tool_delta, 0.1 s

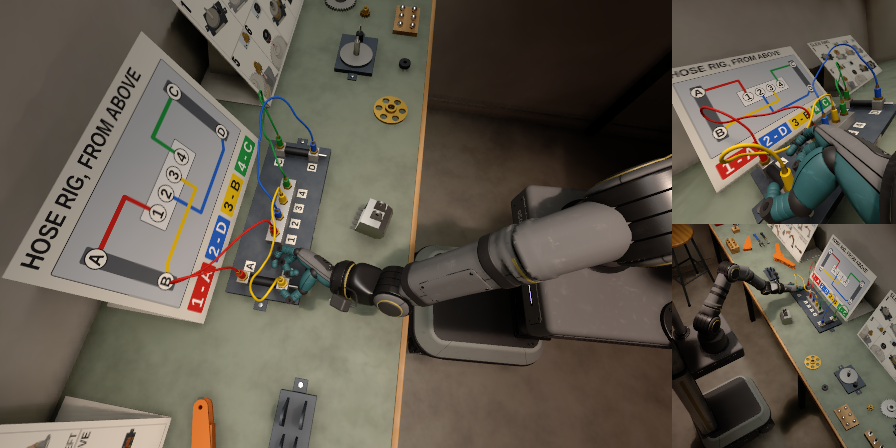R -100 592 135, -83 44 -34, -38 0 93, 26, tips 13 13 92, 13 66 91, 5 37 60. Base. Camera 1476, 1 92 38, 100 -1 0

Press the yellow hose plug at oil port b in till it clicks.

R503500497500500500504t499497499i500503499m501500503
